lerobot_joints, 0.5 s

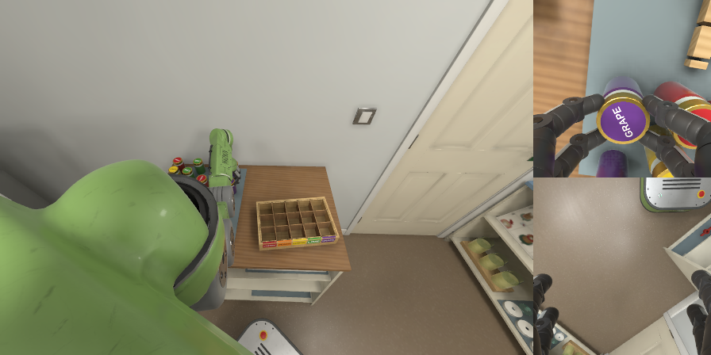R joints 30 -36 91 64 105 164 -15, 379 -369 1065, 0 0 -100, 0 100 0, 126, tips 18 -74 147, 18 74 147, -18 74 147, -18 -74 147. L joints 49 32 23 43 138 122 46, 445 618 955, 0 0 -100, -73 68 0, 34, tips 19 26 146, 18 -24 146, -18 -22 146, -18 24 146. Torso joints 823. Base. Head 42 47. Camera 93 55 1669, 50 45 -73, 67 -74 0
{"right_j1.pos": 30.2, "right_j2.pos": -36.4, "right_j3.pos": 90.7, "right_j4.pos": 63.8, "right_j5.pos": 105.3, "right_j6.pos": 164.5, "right_j7.pos": -14.9, "right_grip.pos": 100, "right_thumb_x.pos": 18.4, "right_thumb_y.pos": -73.8, "right_thumb_z.pos": 146.7, "right_index_x.pos": 18.4, "right_index_y.pos": 73.6, "right_index_z.pos": 146.7, "right_middle_x.pos": -18.4, "right_middle_y.pos": 73.6, "right_middle_z.pos": 146.7, "right_ring_x.pos": -18.4, "right_ring_y.pos": -73.6, "right_ring_z.pos": 146.7, "left_j1.pos": 49.0, "left_j2.pos": 32.2, "left_j3.pos": 22.6, "left_j4.pos": 43.4, "left_j5.pos": 137.9, "left_j6.pos": 121.9, "left_j7.pos": 46.0, "left_grip.pos": 27, "left_thumb_x.pos": 19.0, "left_thumb_y.pos": 25.6, "left_thumb_z.pos": 146.0, "left_index_x.pos": 18.4, "left_index_y.pos": -24.2, "left_index_z.pos": 146.1, "left_middle_x.pos": -18.4, "left_middle_y.pos": -21.9, "left_middle_z.pos": 145.9, "left_ring_x.pos": -18.4, "left_ring_y.pos": 23.5, "left_ring_z.pos": 145.9, "t1.pos": 823.0, "forward.pos": 0.0, "left.pos": 0.0, "turn_left.pos": 0.0, "pan.pos": 42.0, "tilt.pos": 47.1}

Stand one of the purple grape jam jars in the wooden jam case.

{"right_j1.pos": 30.2, "right_j2.pos": -36.3, "right_j3.pos": 90.6, "right_j4.pos": 63.8, "right_j5.pos": 105.3, "right_j6.pos": 164.5, "right_j7.pos": -14.9, "right_grip.pos": 100, "right_thumb_x.pos": 18.5, "right_thumb_y.pos": -73.8, "right_thumb_z.pos": 146.7, "right_index_x.pos": 18.4, "right_index_y.pos": 73.6, "right_index_z.pos": 146.7, "right_middle_x.pos": -18.4, "right_middle_y.pos": 73.6, "right_middle_z.pos": 146.7, "right_ring_x.pos": -18.4, "right_ring_y.pos": -73.6, "right_ring_z.pos": 146.7, "left_j1.pos": 41.8, "left_j2.pos": 23.5, "left_j3.pos": 37.8, "left_j4.pos": 48.3, "left_j5.pos": 125.1, "left_j6.pos": 141.1, "left_j7.pos": 40.5, "left_grip.pos": 15, "left_thumb_x.pos": 17.9, "left_thumb_y.pos": 9.6, "left_thumb_z.pos": 141.0, "left_index_x.pos": 18.4, "left_index_y.pos": -0.3, "left_index_z.pos": 137.6, "left_middle_x.pos": -18.4, "left_middle_y.pos": -0.1, "left_middle_z.pos": 137.4, "left_ring_x.pos": -18.4, "left_ring_y.pos": 0.9, "left_ring_z.pos": 137.3, "t1.pos": 823.1, "forward.pos": -0.1, "left.pos": 0.1, "turn_left.pos": 0.0, "pan.pos": 41.8, "tilt.pos": 47.1}
